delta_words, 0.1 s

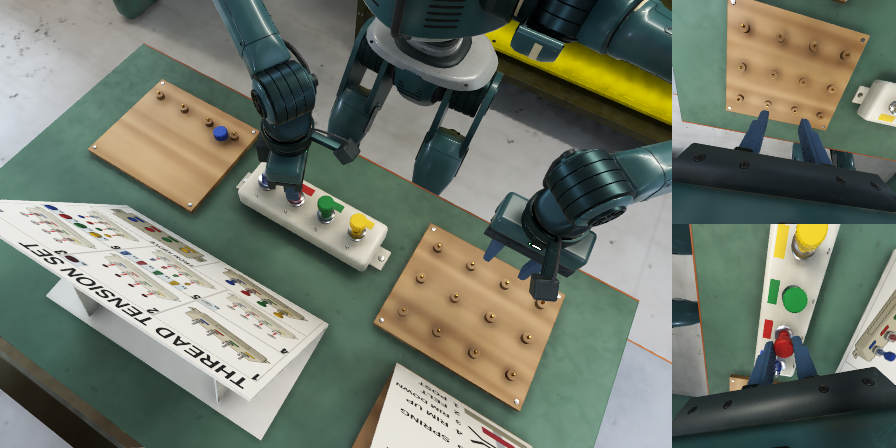R -51 608 365, 0 100 0, -12 0 -99, 25. L 261 577 223, 0 100 1, -85 0 52, 42. Base. Camera 706, 2 90 44, 100 -3 0

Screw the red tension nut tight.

R right 1 up 1 near 1 cw 27 close 6 L right 0 tipaway 0 B500500500
